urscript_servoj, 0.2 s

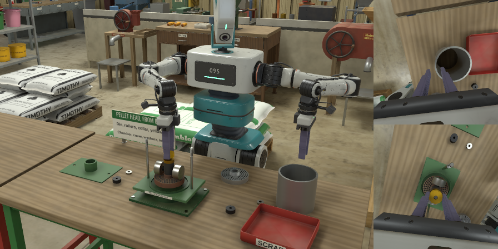R joints 95 -2 -90 49 94 -93 -54, 560 12 192, 0 0 -100, -96 -27 0, 40. L joints 107 99 -97 120 93 -100 -65, 308 461 190, 0 0 -100, 100 6 0, 34. Torso joints 383. Base. Camera 1768 793 879, -80 -47 -37, -50 87 -1
servoj([1.6568, -0.0333, -1.5729, 0.8635, 1.6441, -1.6223, -0.9429]) # right
rq_move(175) # right
servoj([1.8702, 1.7249, -1.6967, 2.0916, 1.6153, -1.7373, -1.1381]) # left
rq_move(187) # left
set_torso([0.383])
set_base([0.000, 0.000, 0.0000])

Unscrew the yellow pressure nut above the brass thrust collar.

servoj([1.6491, -0.0297, -1.5467, 0.8783, 1.6127, -1.6381, -1.4202]) # right
rq_move(195) # right
servoj([1.8703, 1.7277, -1.6962, 2.0946, 1.6153, -1.7378, -1.1377]) # left
set_base([0.000, 0.000, -0.0004])
